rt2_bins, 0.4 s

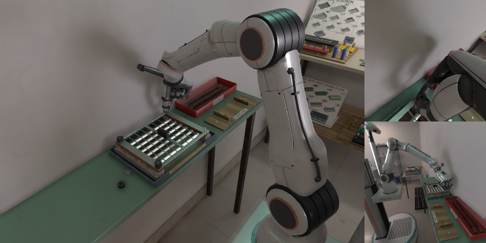R 685 -245 947, 19 9 -98, 39 -92 0, 7, tips 22 45 176, 22 84 178, 10 64 89, -15 61 80, -31 59 72. Base. Camera 2 470 1570, 53 -62 -58, -77 -64 -2

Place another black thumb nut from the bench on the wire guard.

0 127 128 121 128 128 128 255 128 125 129 128 131 129 128 128 128 128 128 128 128 128 128 128 128 128
